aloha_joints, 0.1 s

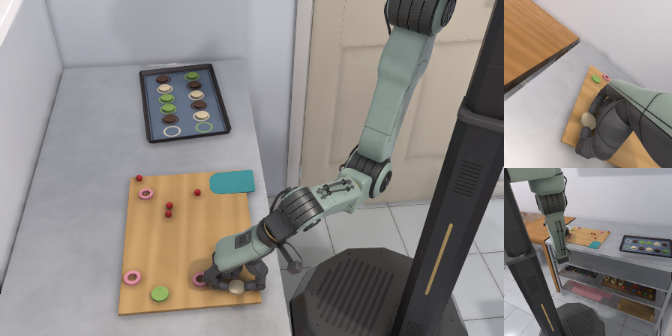R joints -81 12 108 -30 -95 45, 250 507 807, 2 1 -100, 89 45 2, 18, tips 22 29 128, 23 80 130, 8 52 88, -14 49 78. Torso joints 571. Base. Camera -112 1126 1796, 35 -66 -67, -89 -46 0
[-1.419, 0.208, 1.888, -0.527, -1.650, 0.785, 0.16, 0.022, 0.029, 0.128, 0.023, 0.080, 0.130, 0.008, 0.052, 0.088, -0.014, 0.049, 0.078, 0.571, 0.000, 0.000, 0.000]

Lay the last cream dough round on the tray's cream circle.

[-1.419, 0.211, 1.898, -0.529, -1.662, 0.777, 0.13, 0.022, 0.031, 0.128, 0.023, 0.079, 0.130, 0.008, 0.052, 0.087, -0.014, 0.049, 0.077, 0.571, 0.000, 0.000, 0.000]
